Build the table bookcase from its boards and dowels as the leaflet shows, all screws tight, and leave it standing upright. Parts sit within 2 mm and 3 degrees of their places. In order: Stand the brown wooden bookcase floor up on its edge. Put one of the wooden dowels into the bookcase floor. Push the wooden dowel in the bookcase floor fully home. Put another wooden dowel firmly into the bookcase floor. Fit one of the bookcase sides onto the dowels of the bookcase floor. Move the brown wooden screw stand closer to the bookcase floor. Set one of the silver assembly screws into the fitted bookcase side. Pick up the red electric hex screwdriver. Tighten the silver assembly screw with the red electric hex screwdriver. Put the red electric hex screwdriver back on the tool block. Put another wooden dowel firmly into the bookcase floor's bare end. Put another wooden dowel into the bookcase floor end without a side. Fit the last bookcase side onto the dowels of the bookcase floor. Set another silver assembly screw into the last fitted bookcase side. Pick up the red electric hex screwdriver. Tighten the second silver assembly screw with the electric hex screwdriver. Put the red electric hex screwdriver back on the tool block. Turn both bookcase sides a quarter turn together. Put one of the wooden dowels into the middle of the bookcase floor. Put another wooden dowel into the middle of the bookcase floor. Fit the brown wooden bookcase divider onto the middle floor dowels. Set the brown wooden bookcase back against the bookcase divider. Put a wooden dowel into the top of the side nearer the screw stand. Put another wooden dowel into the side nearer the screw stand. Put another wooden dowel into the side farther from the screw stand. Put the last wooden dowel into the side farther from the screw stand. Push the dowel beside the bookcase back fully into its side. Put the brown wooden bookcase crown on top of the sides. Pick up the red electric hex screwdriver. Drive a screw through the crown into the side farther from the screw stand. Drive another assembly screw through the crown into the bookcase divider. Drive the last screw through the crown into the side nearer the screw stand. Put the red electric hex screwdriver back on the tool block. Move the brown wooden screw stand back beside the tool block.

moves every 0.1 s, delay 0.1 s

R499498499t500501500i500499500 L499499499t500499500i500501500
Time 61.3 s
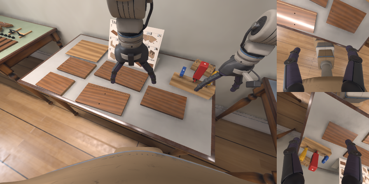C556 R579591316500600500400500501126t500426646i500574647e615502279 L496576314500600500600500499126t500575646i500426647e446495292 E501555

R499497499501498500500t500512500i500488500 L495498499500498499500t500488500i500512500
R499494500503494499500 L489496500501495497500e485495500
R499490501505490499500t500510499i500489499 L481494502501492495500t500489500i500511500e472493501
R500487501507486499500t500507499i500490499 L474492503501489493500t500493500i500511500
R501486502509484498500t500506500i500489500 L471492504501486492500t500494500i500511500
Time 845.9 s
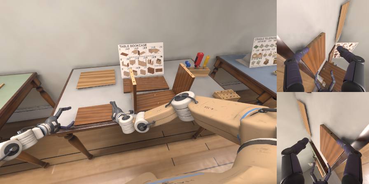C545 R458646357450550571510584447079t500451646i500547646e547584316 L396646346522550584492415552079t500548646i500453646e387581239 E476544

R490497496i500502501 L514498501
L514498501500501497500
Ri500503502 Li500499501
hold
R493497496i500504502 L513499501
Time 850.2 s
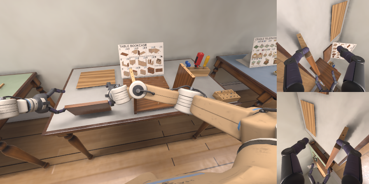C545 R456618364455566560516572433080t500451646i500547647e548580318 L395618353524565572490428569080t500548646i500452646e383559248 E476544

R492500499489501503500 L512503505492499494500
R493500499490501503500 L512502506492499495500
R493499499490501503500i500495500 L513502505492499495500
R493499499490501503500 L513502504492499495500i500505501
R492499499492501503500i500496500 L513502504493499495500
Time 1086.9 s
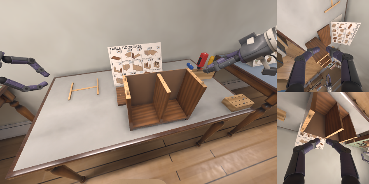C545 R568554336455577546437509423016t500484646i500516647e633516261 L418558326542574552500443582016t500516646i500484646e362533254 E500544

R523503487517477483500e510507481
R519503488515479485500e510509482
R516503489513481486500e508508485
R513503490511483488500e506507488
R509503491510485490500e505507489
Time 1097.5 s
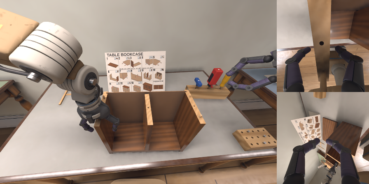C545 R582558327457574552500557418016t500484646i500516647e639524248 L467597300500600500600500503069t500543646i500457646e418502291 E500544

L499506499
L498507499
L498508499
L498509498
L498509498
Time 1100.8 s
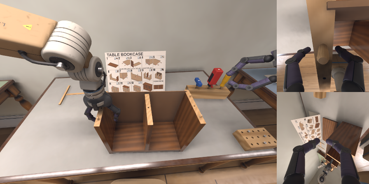C545 R582558327457574552500557418016t500484646i500516647e639524248 L466598314499600499600501503069t500543646i500457646e421504293 E500544

L498499520
L498502515
L499504510
L499505504
L499506501
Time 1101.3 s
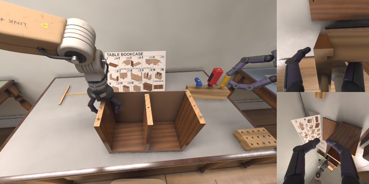C545 R582558327457574552500557418016t500484646i500516647e639524248 L466599322500600500600500503069t500543646i500457646e423506294 E500544

L499506499
hold
hold
L498507498
L498509498
L498511498
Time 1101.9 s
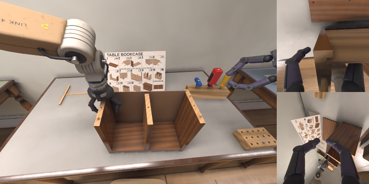C544 R582558327457574552500557418016t500484646i500516647e639524248 L466599323500600501600500503069t500543646i500457646e423506295 E500544

L498513498
L498515498
L498516498
L498517498
L498518498
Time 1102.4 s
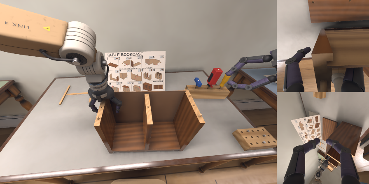C544 R582558328457574552500557418016t500484646i500516647e639524249 L466600323500600501600500503069t500543646i500457646e423507296 E500544

L498519498
L498519497497500501500
L498519497
hold
L499500501500500500500
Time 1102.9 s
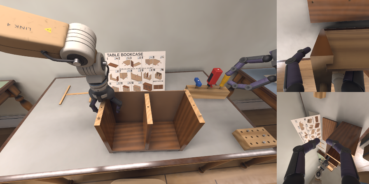C544 R582558328457574552500557418016t500484646i500516647e639524249 L466601324501600501600499503069t500543646i500457646e423507296 E500544

hold
hold
hold
hold
R498501500t500490500i500510500 L499495497t500505500i500495500
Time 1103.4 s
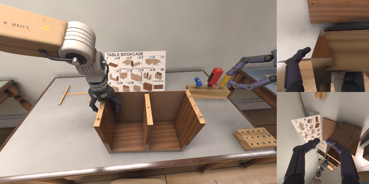C545 R582558327457574552500557418016t500484646i500516647e639524248 L466600323501600501600499503069t500543646i500457646e423507295 E500544

R496504502t500478500i500522500 L499487497
R494507503499500500500t500470500i500530500 L499477498
R494510504498500499500 L499470498t500502500
R492513507498500499500t500488499 L499460498
R491515508498500500500 L499455499
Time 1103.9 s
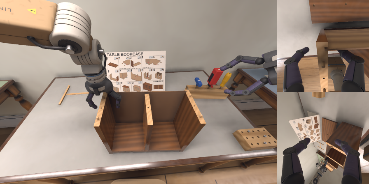C545 R580563330458576550501555417077t500453646i500546647e638523251 L466587323501600501600499503079t500548646i500453646e422500290 E500544

R490517509498500500500 L499449499
R490519510498501499500 L498450500500499500500
R489519510498501499500 L496465502499492497500
R489519510498500500500 L494484505499486495500
R489519511498500500500 L492496508499483493500
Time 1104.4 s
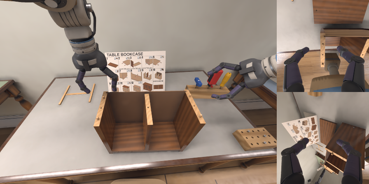C545 R574574336458578546501551414079t500452646i500547647e635523259 L465567324505600501599495514079t500548646i500452646e422491284 E500544

R489518510498500499500 L491501510499482493500
R490518510498500499500 L490501512500482493500
R490519510498500500500 L489503513500483493500
R490519510498501500500e490499517 L487504515500483493500
R489519510498501499500 L486506517500482493500
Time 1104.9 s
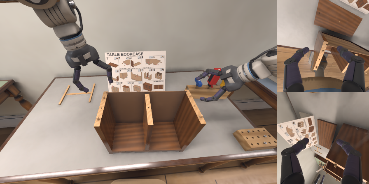C545 R569585342459581543501547412079t500452646i500547647e631523268 L461569332517598504588483545079t500548646i500452646e412496286 E500544

R489518510499500499500 L486508518500482493500
R490519510498500500500 L485511518500482494500
R490518510498500500500 L485513519500483494500
R489518510498500499500 L485516519500483493500
R489519510498501499500 L485519519500482493500
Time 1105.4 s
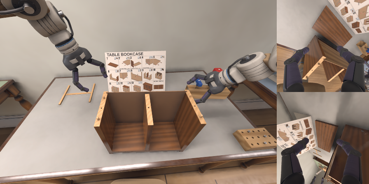C545 R564596348460583539502543410079t500452646i500547647e625525277 L454575342527596510566474571079t500548646i500452646e404505288 E500544

R489519511498501500500 L485522519500482493500
R490518510498500500500 L486526517500483493500
R490518510498500499500 L487530517501482493500
R490519510498500499500 L488534516501482493500
R490519510498500499500 L489538514500482493500
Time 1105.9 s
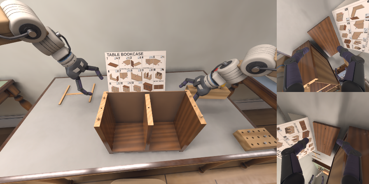C545 R559607354461585535502539408079t500452646i500547647e617529286 L447591353534592520535468588079t500549646i500452646e396519290 E500544

R490519510498500500500 L491543511500482493500e489531503
R490517510498501500500 L493545509501483493500e491531502
R492515509 L494543506501486494500
R493513507499500499500 L496537503500488496500
R495510505 L498529501500491497500
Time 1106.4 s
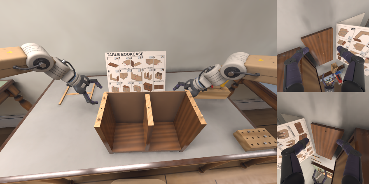C545 R554617360462587532502535406079t500452646i500547647e609534293 L443614358537588529505467594079t500549646i500452646e391534291 E500544

R496506503 L499519501501494498500
R498502500 L500509500501497498500
R500500499
hold
hold
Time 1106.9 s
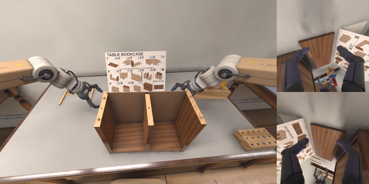C545 R553619361462587532502535406079t500452646i500547647e607536294 L443620359538587532498466594079t500549646i500452646e390539291 E500544

hold
hold
hold
L501498498
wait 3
R500507500499500500500 L502506499500499501500
R499515502 L504515499
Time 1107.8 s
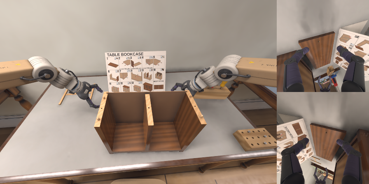C545 R553620361462587531502534406079t500452646i500547647e606537294 L443621359537587532498466594079t500549646i500452646e391539291 E500544

R498522503500499500500 L505522499501499501500
R498524503500499500500 L504523499501498500500
R498524501500499500500 L504522498
R498520500 L504519498
R499516499 L502515498
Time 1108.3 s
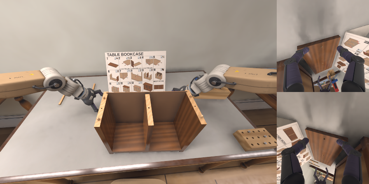C545 R552633363461587530503533406079t500452646i500547647e602545297 L446633359536587533497466594079t500549646i500452646e394546293 E500544

R499513499 L501512498
R499509499 L501509499
R499505499 L501506499
hold
hold
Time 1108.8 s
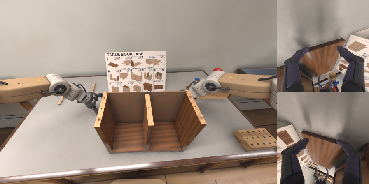C545 R552638363461587530503534406079t500452646i500547647e600548297 L446638359536587533497466594079t500549646i500452646e395549293 E500544

hold
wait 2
R497499498 L503499499
R493499498 L507499499
R489499498 L510499499
R488498498 L511498499
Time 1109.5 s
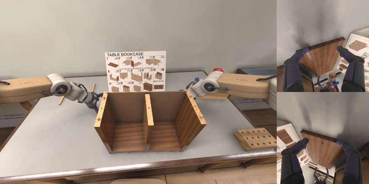C545 R550638363462588530503534406079t500452646i500547646e599548298 L448638359536587533497466594079t500549646i500453646e396550294 E500544

R487498498 L513498499
Li500499501
R489498498i500501501 L511497499
R490498498
Ri500502501 L510498499i500498501
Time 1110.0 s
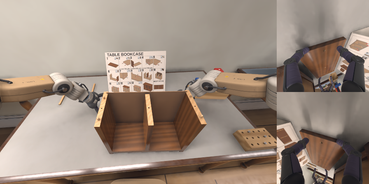C545 R550638363463588530506534406079t500452646i500547646e598548298 L448638359534588532499466594079t500548646i500453646e397549295 E500544

hold
R491498498i500502501 Li500498502
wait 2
R490496499i500502501 L510497499
R490493499 L510493500
R490488500i500502501 L510488501
R490482501 L510483502
R490477499i500497501 L509478501i500502500
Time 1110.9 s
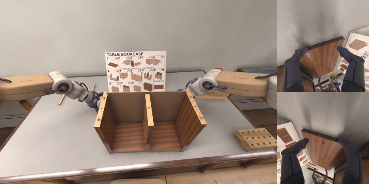C545 R550636363464588530506534406084t500452646i500552647e598546298 L448636359534588532499466594083t500548646i500449647e397547294 E500544

R490474496 L509474499
R491472492499503503500i500494500 L510471496500499497500i500504499
R490471489i500493500 L509469493
R490469489500503504500 L509468494500499496500i500505500
R490469491500503504500i500495500 L509468496500499496500i500505500
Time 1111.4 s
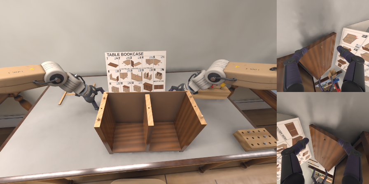C545 R549623361464588530505534406081t500452646i500550647e603537296 L448623358534588532500466594083t500548646i500449646e393540293 E500544

R491468496 L509467499i500506500
R491468500i500496500 L509467502
R491470506i500496500 L509470508i500506501
R491473513 L509473514i500506501
R491478519 L509479519
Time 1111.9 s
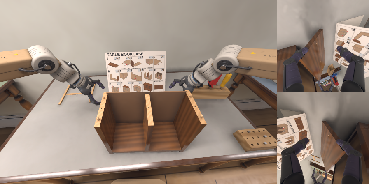C545 R549609361464588530504534406080t500452646i500547646e603530295 L448609360535588532501466594081t500549646i500451646e394532293 E500544

R491485522i500497501 L509485522
R491489521 L509489521
R491492518 L509492518
R491493513 L509493513
R491494509 L509493509
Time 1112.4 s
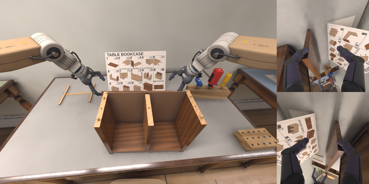C545 R549605372464588530504533406081t500451646i500549647e593529299 L448605370535588532501466594080t500549646i500452647e404531297 E500544

R491494504 L509494505
R491495501i500495500
hold
Ri500494500
hold
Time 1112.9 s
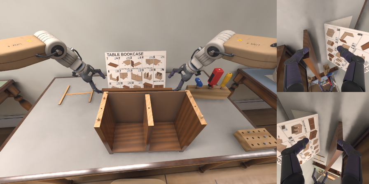C545 R549604375464588530504534406081t500452646i500549647e591529299 L447604373535588532501466594080t500549646i500452647e405531297 E500544

hold
hold
hold
hold
hold
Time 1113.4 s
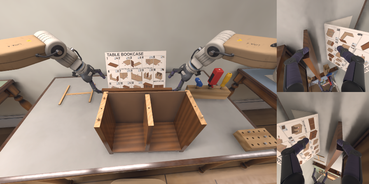C545 R549604375464588530504534406080t500452646i500548647e591530299 L447604373535588532501466594080t500549646i500452647e405531297 E500544

R491496499499502503500 L509496499
R491497500498502503500 L509496501498498497500
R490498501497502503500 L509497502497498497500
R491499502496502503500i500495500 L510498503496498497500
R491499503496502503500 L510499503496499497500
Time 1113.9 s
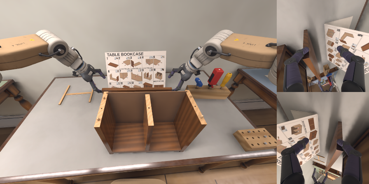C545 R549605376464589528504531405080t500452646i500548647e586530301 L447604374534589530501468595080t500549646i500452647e410531299 E500544

R491499503496502503500i500495500 L509500503497498497500
R491499502 L509499503497498497500
R490499500498502503500 L509499501
R491499499 L510499500499498497500
Ri500497501
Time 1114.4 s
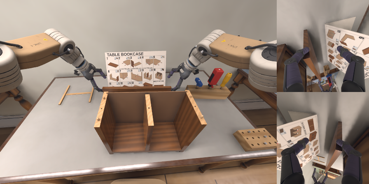C545 R549606378464590523503526403078t500451646i500546646e576534303 L447606376535590525501473596079t500549646i500453646e419533301 E500544

Li500502501
Ri500498501
hold
R493498497 L507498498
R499498497i500499501 L502498498i500501501
R503494495 L497494496
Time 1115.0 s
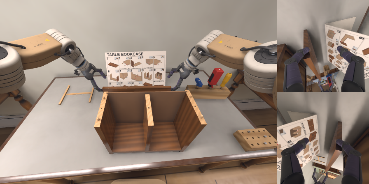C545 R549606378464590523503526403079t500451646i500546647e577534303 L447606377535590524501474596079t500549646i500453647e420533302 E500544

R507485492 L494485492
R508475489i500501500 L492475488i500500499
R507467485 L494468485i500498499
R505466484i500502499 L496466485
R503471486 L497471487
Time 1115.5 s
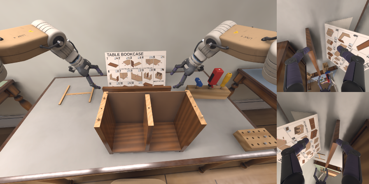C545 R552594375462589524501526404079t500451646i500546647e587524300 L444594373536589526498473596079t500549646i500453647e410525298 E500544

R502481490 L498480490
R501491495i500501500
hold
hold
hold
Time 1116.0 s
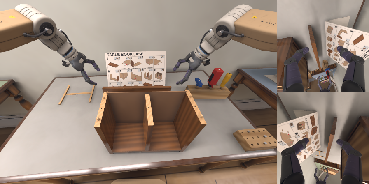C545 R553588372462590523501526403080t500452646i500548647e588521298 L444588370537590525498474596080t500549646i500452646e408522297 E500544

hold
L500498497
R500499496 L500498496
hold
hold
R500499497
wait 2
B505501500
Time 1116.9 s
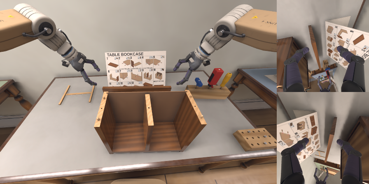C545 R553588372462590523501526403080t500452646i500548647e589520298 L444588370537590525498474596080t500549646i500452646e408521297 E500544

B513502500
B521503500
B527504500
R500499499 B528504500
B526504499
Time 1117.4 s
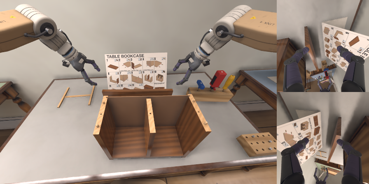C545 R553588372462590523501525403080t500452646i500548647e588521300 L444588370537590525498474596080t500549646i500452646e408522298 E500544

B519503499
B511502500
L501498495
hold
hold
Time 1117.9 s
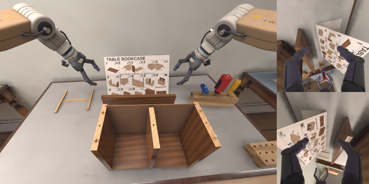C545 R553588371462590523501526403080t500452646i500548647e590520298 L444588370537590525498474596080t500549646i500452646e407521296 E500544

hold
hold
hold
hold
hold
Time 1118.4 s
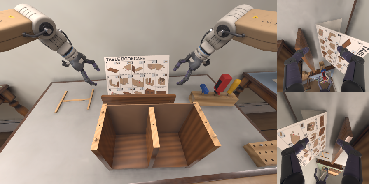C545 R553588372462590523501526403080t500452646i500548647e589520298 L444588370537590525498474596080t500549646i500452646e407522296 E500544

hold
R492499490498500499500t500503500i500496500 L510499491498500501500t500497500i500504500
R482500482495500497500t500512500i500488500 L521500483494500503500t500488500i500512500
R473500473491500496500i500488500 L532500474491499504500i500512500
R466501467489501495500t500509500i500488500 L541501467489499505500t500491500i500512500
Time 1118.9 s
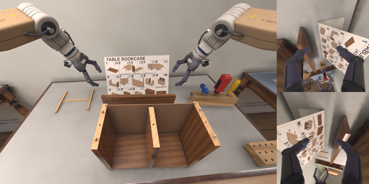C545 R548588367465592519502521402067t500458646i500542647e586519298 L449588366534592520499479598066t500542646i500459646e412520297 E500544

R463502464488501494500i500493499 L544502465488499505500
R466503466489500494500t500518496i500473493 L540502468488500505500t500482496i500527493e538494504
R472506472491500496500t500507499i500490498 L533505473490500504500t500495499i500507499
R482510481493500497500t500521494i500473491 L523509480493500503500t500480495i500525492
R491513489t500493502i500512503 L513513488t500507502i500488503
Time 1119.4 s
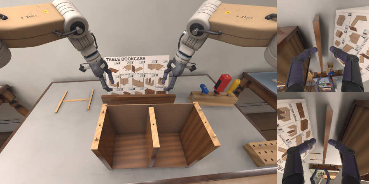C545 R531591352473596502502502400029t500474644i500520643e573518300 L469591351526596503498498600031t500527644i500479644e427518299 E500544

R497512495i500514504 L503513495t500507502
R500508497 L500509497
hold
hold
hold
